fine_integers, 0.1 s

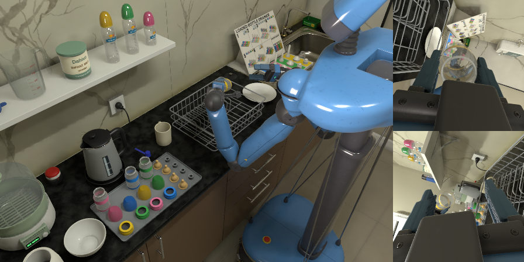R 464 -105 261, 67 74 12, 39 -21 -90, 80. L 460 166 306, 51 -79 -33, 13 -31 94, 56. Base. Camera -331 1143 1152, 52 -54 -66, -73 -69 -1
46445,-10523,26103,-15116,2213,-9580,8013,45981,16593,30621,18656,4893,4244,5573,0,0,0

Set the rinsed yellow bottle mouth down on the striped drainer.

46164,-9555,26628,-14526,2449,-8897,8013,46045,11811,29125,17825,4888,2542,4387,-6,-11,-2
